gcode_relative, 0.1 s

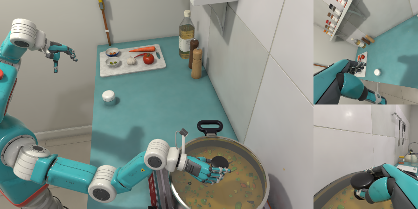R 318 -603 294, 77 -46 -44, -40 -89 24, 23, tips 9 18 82, 13 59 85, 2 41 83, -8 47 80, -18 50 72. L 296 -60 414, 0 0 -100, -100 0 0, 63, tips 10 8 81, 14 -69 82, 3 -70 83, -8 -70 80, -19 -69 68. Camera -53 -724 872, 55 47 -69, 60 -79 -6

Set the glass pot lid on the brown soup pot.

T1 G91 G1 X0.0 Y0.0 Z0.0 A0.0 B0.0 C0.0 S8.7
T1 M100 (thumb) -2.8 -10.0 3.0
T1 M100 (middle) -1.0 5.0 2.0
